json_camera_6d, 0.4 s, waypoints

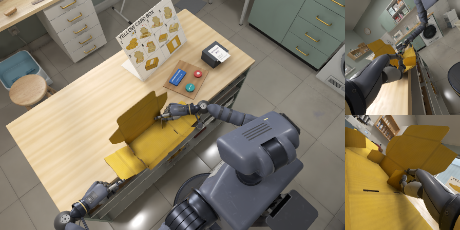R -45 22 1268, -69 38 62, -72 -24 -66, 0, tips 33 78 94, 29 110 121, 6 40 64, -10 37 58, -22 37 54. L -258 325 1012, 32 7 95, -57 81 14, 0, tips 33 -78 95, 29 -109 121, 6 -40 64, -10 -38 59, -22 -37 55. Base. Camera 2025, -1 -44 -90
{"right": {"position": [-0.045, 0.022, 1.268], "rotation": [0.104, 0.894, -0.437, -0.717, -0.237, -0.656], "gripper": 0.000, "thumb": [0.033, 0.078, 0.094], "index": [0.029, 0.110, 0.121], "middle": [0.006, 0.040, 0.064], "ring": [-0.010, 0.037, 0.058], "little": [-0.022, 0.037, 0.054]}, "left": {"position": [-0.258, 0.325, 1.012], "rotation": [0.755, 0.587, -0.293, -0.575, 0.807, 0.136], "gripper": 0.000, "thumb": [0.033, -0.078, 0.095], "index": [0.029, -0.109, 0.121], "middle": [0.006, -0.040, 0.064], "ring": [-0.010, -0.038, 0.059], "little": [-0.022, -0.037, 0.055]}, "base": [0.000, 0.000, 0.000]}

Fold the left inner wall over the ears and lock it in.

{"right": {"position": [-0.045, 0.023, 1.272], "rotation": [0.106, 0.890, -0.442, -0.726, -0.235, -0.647], "gripper": 0.000, "thumb": [0.033, 0.079, 0.094], "index": [0.029, 0.104, 0.123], "middle": [0.005, 0.040, 0.064], "ring": [-0.010, 0.037, 0.058], "little": [-0.022, 0.037, 0.054]}, "left": {"position": [-0.258, 0.324, 1.012], "rotation": [0.755, 0.586, -0.294, -0.574, 0.807, 0.136], "gripper": 0.073, "thumb": [0.019, -0.001, 0.126], "index": [0.021, -0.105, 0.125], "middle": [0.004, -0.091, 0.125], "ring": [-0.013, -0.074, 0.119], "little": [-0.024, -0.061, 0.103]}, "base": [0.000, 0.000, -0.001]}
